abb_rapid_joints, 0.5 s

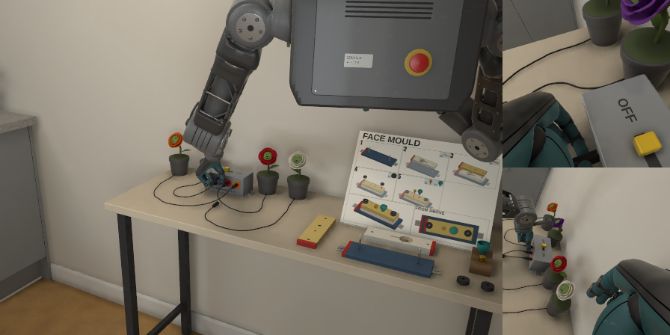R joints 28 17 -44 132 24 -101 25, 390 0 383, -1 0 -100, 81 59 -1, 96, tips 15 -12 123, 21 106 124, 4 106 125, -13 107 122. L joints 18 23 -9 61 12 -58 84, 574 421 32, 20 -40 -89, -26 -90 34, 0, tips 17 -36 106, 19 -56 108, 7 -45 63, -10 -43 56. Torso joints 548. Camera -983 142 661, 94 10 -33, 11 -99 2
T_ROB_R: MoveAbsJ [28.0,16.8,-43.8,132.5,24.4,-101.5,25.0], vmax, fine, tool0;
T_ROB_R: g_MoveTo 96.0;
T_ROB_R: Set_thumb [14.9,-12.0,123.1];
T_ROB_R: Set_index [21.1,105.7,124.2];
T_ROB_R: Set_middle [3.9,106.3,125.3];
T_ROB_R: Set_ring [-12.5,106.7,121.6];
T_ROB_L: MoveAbsJ [17.6,23.2,-9.2,60.6,11.8,-57.8,83.9], vmax, fine, tool0;
T_ROB_L: g_MoveTo 0.0;
T_ROB_L: Set_thumb [17.1,-36.0,105.6];
T_ROB_L: Set_index [18.6,-56.1,107.6];
T_ROB_L: Set_middle [6.8,-44.7,63.2];
T_ROB_L: Set_ring [-9.8,-42.7,56.2];
Set_torso [547.7];

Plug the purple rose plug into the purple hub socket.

T_ROB_R: MoveAbsJ [28.2,17.0,-43.3,132.3,24.7,-101.4,24.6], vmax, fine, tool0;
T_ROB_L: MoveAbsJ [20.4,21.5,-10.2,58.7,10.5,-58.1,84.6], vmax, fine, tool0;
T_ROB_L: Set_thumb [21.5,-58.1,91.4];
T_ROB_L: Set_index [23.9,-34.6,92.0];
T_ROB_L: Set_middle [6.8,-45.4,62.5];
T_ROB_L: Set_ring [-9.9,-42.8,56.1];
